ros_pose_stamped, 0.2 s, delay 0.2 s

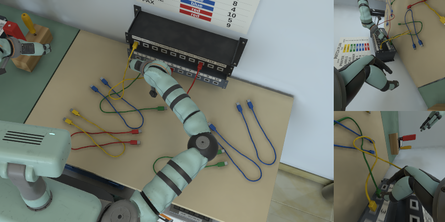R 659 -56 134, 60 1 -80, 3 100 4, 14, tips 14 20 104, 13 58 106, 6 36 59. L 541 264 245, 63 22 -74, -33 94 0, 13, tips 13 -21 104, 13 -58 105, 6 -36 62. Base. Camera 23 -345 1219, 41 11 -91, 33 -94 3
right_pose: {position: {x: 0.6590, y: -0.0559, z: 0.1336}, orientation: {x: 0.020, y: 0.949, z: 0.014, w: 0.315}}
right_gripper: {position: 0.0141}
right_thumb: {thumb_x: 0.0135, thumb_y: 0.0204, thumb_z: 0.1042}
right_index: {index_x: 0.0125, index_y: 0.0578, index_z: 0.1056}
right_middle: {middle_x: 0.0057, middle_y: 0.0364, middle_z: 0.0585}
left_pose: {position: {x: 0.5413, y: 0.2644, z: 0.2447}, orientation: {x: -0.155, y: 0.920, z: 0.059, w: 0.354}}
left_gripper: {position: 0.0134}
left_thumb: {thumb_x: 0.0128, thumb_y: -0.0208, thumb_z: 0.1044}
left_index: {index_x: 0.0128, index_y: -0.0576, index_z: 0.1052}
left_middle: {middle_x: 0.0055, middle_y: -0.0361, middle_z: 0.0622}
base: {forward: 0.0000, left: 0.0000, turn_left: 0.000}

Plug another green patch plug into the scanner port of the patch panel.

right_pose: {position: {x: 0.5943, y: -0.0681, z: 0.1570}, orientation: {x: 0.116, y: 0.940, z: -0.042, w: 0.318}}
right_thumb: {thumb_x: 0.0137, thumb_y: 0.0201, thumb_z: 0.1042}
right_index: {index_x: 0.0122, index_y: 0.0577, index_z: 0.1056}
right_middle: {middle_x: 0.0056, middle_y: 0.0366, middle_z: 0.0610}
left_pose: {position: {x: 0.5414, y: 0.2645, z: 0.2446}, orientation: {x: -0.155, y: 0.921, z: 0.059, w: 0.354}}
left_gripper: {position: 0.0133}
left_thumb: {thumb_x: 0.0133, thumb_y: -0.0213, thumb_z: 0.1044}
left_index: {index_x: 0.0127, index_y: -0.0574, index_z: 0.1052}
left_middle: {middle_x: 0.0055, middle_y: -0.0364, middle_z: 0.0619}
